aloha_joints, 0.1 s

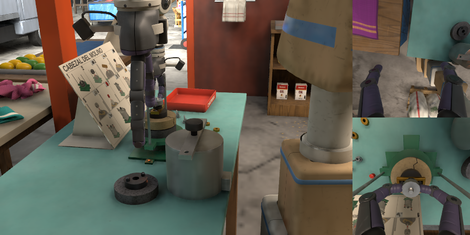R joints 94 25 -121 83 -61 7 71, 432 -254 140, 0 0 -100, 21 98 0, 29, tips 0 -23 129, 0 22 130. L joints 121 44 -114 101 -84 21 -126, 392 339 328, 0 0 -100, 0 -100 0, 126, tips 0 75 146, 0 -74 147. Torso joints 600. Base. Camera 323 855 522, 4 -93 -36, -100 -4 -3
[2.119, 0.764, -1.997, 1.769, -1.459, 0.367, -2.198, 1.00, 0.000, 0.075, 0.146, 0.000, -0.074, 0.147, 1.643, 0.431, -2.105, 1.448, -1.071, 0.117, 1.247, 0.23, 0.000, -0.023, 0.129, 0.000, 0.022, 0.130, 0.600, 0.000, 0.000, 0.000]

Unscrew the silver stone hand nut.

[2.125, 0.762, -1.996, 1.766, -1.465, 0.373, -2.201, 1.00, 0.000, 0.075, 0.146, 0.000, -0.074, 0.147, 1.706, 0.403, -2.213, 1.478, -0.989, 0.169, 0.762, 0.11, 0.000, -0.016, 0.126, 0.000, 0.010, 0.125, 0.597, 0.000, 0.000, 0.000]
